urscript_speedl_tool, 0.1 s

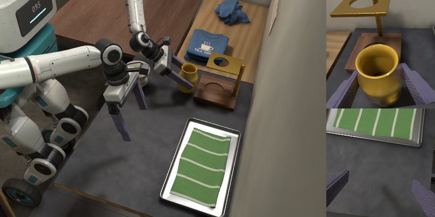R -27 789 686, 30 95 -9, -31 0 -95, 128. L 176 887 1014, 80 60 -5, -6 0 -100, 79. Base. Camera 969, 6 72 69, 100 -8 0

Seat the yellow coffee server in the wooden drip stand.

speedl(in_tool([0.000, 0.000, 0.000, 0.00, 0.00, 0.00]), a=5) # right
rq_move(1) # right
speedl(in_tool([0.086, -0.009, 0.115, 0.00, 0.00, 0.00]), a=5) # left
rq_move(117) # left
set_base([0.000, 0.000, 0.00])
